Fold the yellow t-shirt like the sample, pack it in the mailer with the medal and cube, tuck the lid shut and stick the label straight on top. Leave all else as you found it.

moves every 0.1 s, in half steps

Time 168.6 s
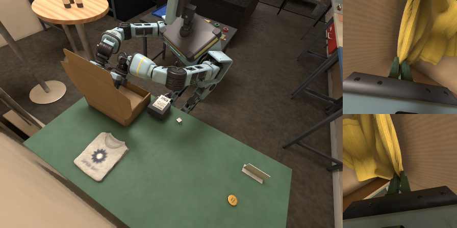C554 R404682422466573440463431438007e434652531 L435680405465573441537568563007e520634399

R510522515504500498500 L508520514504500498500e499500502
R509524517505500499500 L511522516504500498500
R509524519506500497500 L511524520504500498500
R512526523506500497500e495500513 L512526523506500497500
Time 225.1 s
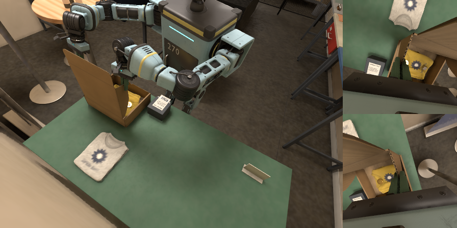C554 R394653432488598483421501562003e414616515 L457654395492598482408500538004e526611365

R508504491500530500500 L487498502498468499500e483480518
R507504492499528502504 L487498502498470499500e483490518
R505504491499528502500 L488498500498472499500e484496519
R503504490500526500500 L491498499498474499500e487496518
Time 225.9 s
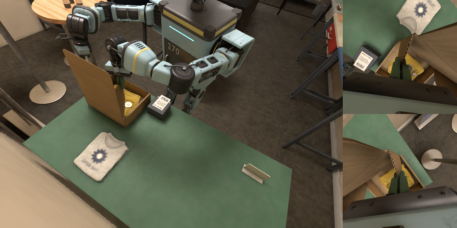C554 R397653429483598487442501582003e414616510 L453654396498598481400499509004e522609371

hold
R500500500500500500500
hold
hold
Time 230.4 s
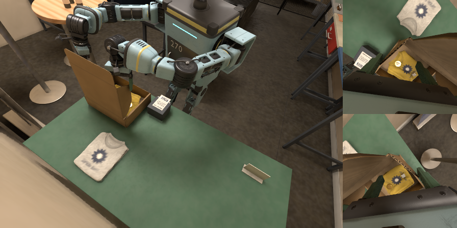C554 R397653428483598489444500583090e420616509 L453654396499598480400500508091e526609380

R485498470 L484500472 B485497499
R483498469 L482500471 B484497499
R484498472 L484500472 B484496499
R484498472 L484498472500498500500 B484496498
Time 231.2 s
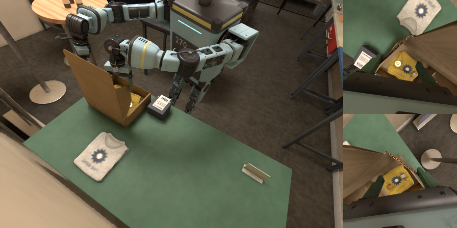C554 R397653428483598488444500583090e431614506 L452654396499598481400501508091e529608396

R486498476 L486500476 B486497499
R487498479 L487500479 B488497499
R487500479 L487498479 B489497499
R489500480500498500500 L488500481 B490498499
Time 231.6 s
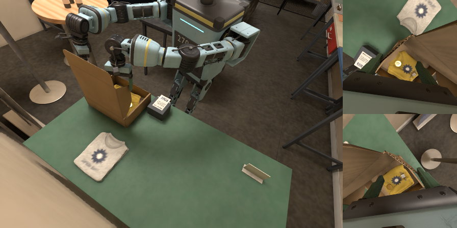C554 R397653429483598488444500583090e437613505 L452654396499598481400501509091e530608405

R491500483 L490500485 B492498499
R492500486 L494500487 B493498500
R493500489 L493500489 B495499500
R495500493 L495500493 B496500500
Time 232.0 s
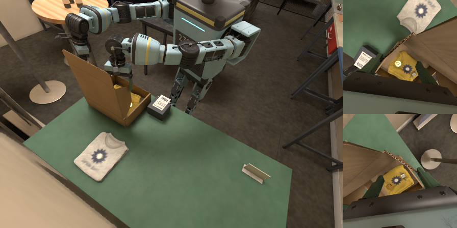C554 R397653429483598488443500582090e441612503 L453654396499598481400501509091e530607410

hold
hold
hold
hold
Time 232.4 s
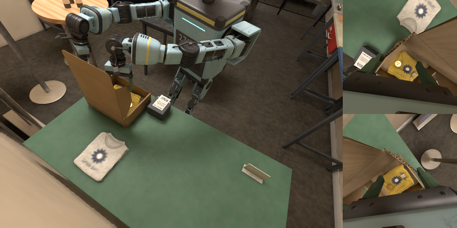C554 R397653428483598488444500583090e442611502 L453653396499598480400501509091e530607411

hold
hold
R499504495503498499496 L502500492500502500496
R497506489504494498500 L504500486500506500500
R499506490503492499496 L503500488500508500500
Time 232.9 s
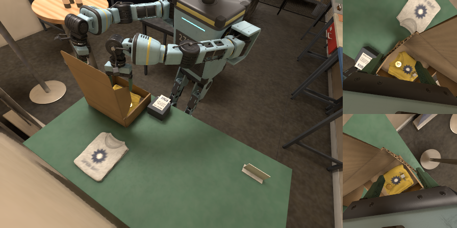C554 R397654428484598489442499581086e443611500 L453653394499598480401501511087e530607410

R499504497500492500500 L504500493502508501496
R497502505498490499496 L504500500502510501500
R494500506498486499500 L506500501500514500496
R495500504500484500496 L507500500500516500500
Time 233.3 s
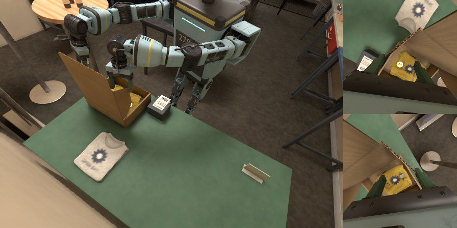C554 R396654428485598488435500576078e443611500 L454653394497598481402500519079e533608406

R495500504500482500500 L508500498500516500496
R495500504500484500496 L509500496500516500500
R495500504500486500500 L505502499501514498496
R498500503501492498496 L503502499501508498500
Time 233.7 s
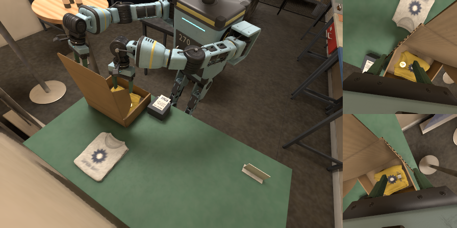C554 R395654429486598486427499568071e442612502 L456653393495598481405501530071e535608402

L500500500500502500496
R500500500500500500496
L500500500500500500496
R500500500500500500496
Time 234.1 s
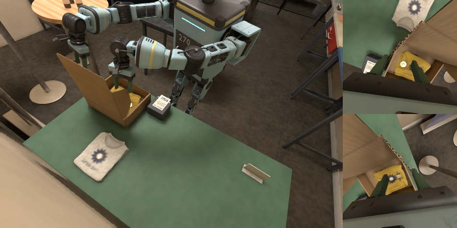C554 R395654429487598486426500567063e442611502 L456653393495598481405501531063e536608402

L500500500500500500496
R500500500500500500496
L498500499502500501496
R498500499500500500496
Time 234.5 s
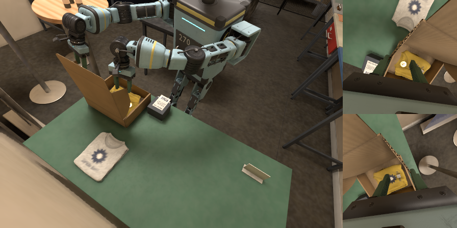C554 R395654429487598486426499567055e442611502 L456653393495598482405500531056e536608402

L500502500500500500496
R501500498500500500496
L500500500500500500496
R500500500500500500496
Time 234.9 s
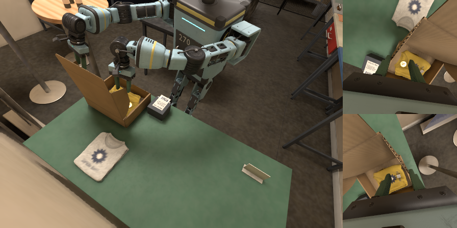C554 R395654429487598486426499567048e442611501 L456653393495598482405501531048e536608402

R500500500 L500500500500500500496
R500500500500500500496
R502502504496500502500 L501502505496500502496
R506504510494500503496 L506504510494500503500
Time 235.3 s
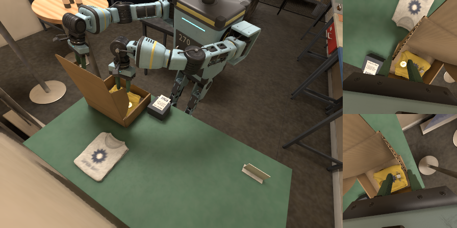C554 R395654429486598485426499567040e442612503 L456653393494598481405500531040e536608401

R510506515491500504500 L508506514493500505496
R511508516491500504496 L509506517491500507500
R510508518490500506500 L510506518490500506496
R510508518490500506496 L510508518490500506500
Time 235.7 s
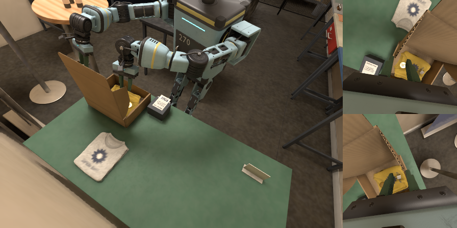C554 R397655432483596480426501568032e437616514 L458655396490596475405499531033e539610397

R511508520488500505500 L511510520490500506496
R513510521487498506496 L511510520489502507500e512498488
R513512521487498506500 L512510523487502506496e511498490
R513512521487500506496 L513510521487500506500e508500491
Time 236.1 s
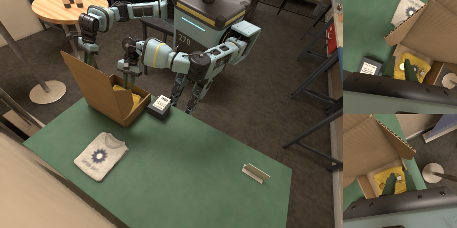C554 R400657437477593470426504567024e434620526 L461656401485593466405496532025e542610394

R513518521487500506500 L515516522487500506496
R511514520486500508496e495512555 L513512521486500508500
R511514520486500508500 L513512521486500508496
R513516521486500508496 L513516521486500508500
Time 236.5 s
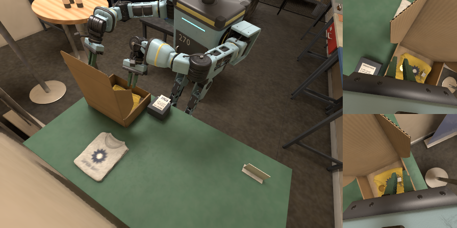C554 R402660441472588462426506567016e433624538 L463659406480588457406494532017e543611393

R513518521487500506500 L511518520487500506496
R511516520487500506497 L511518520489500507500
R512516519487500506500 L509516519489500507497
R510518518489498507497 L510518518487500506500
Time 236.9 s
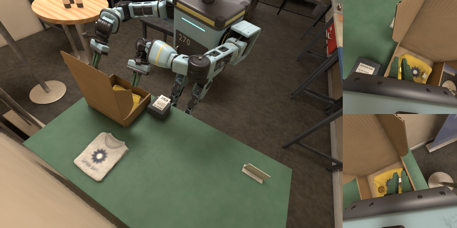C554 R405664447467581452426509566009e434627549 L466663411474582448406491533009e542613394

R509516517489500507500 L510516518487500506497
R509518517489500507497 L509516517489500507500
R508516514490500506500 L508514514490500506497
R506514513490500506500 L507514511490500506500
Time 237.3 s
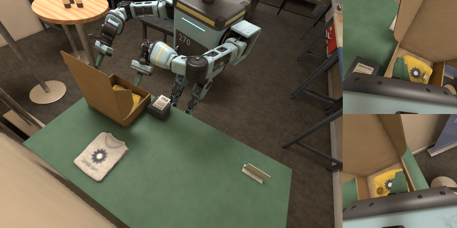C554 R407667450463576447425510565000e435630556 L468666414471576442406490534000e541615395

R506514510490500506500 L507514511493500505500
R506514510493500505500 L506512510493500505500
R504508505 L503506506
hold
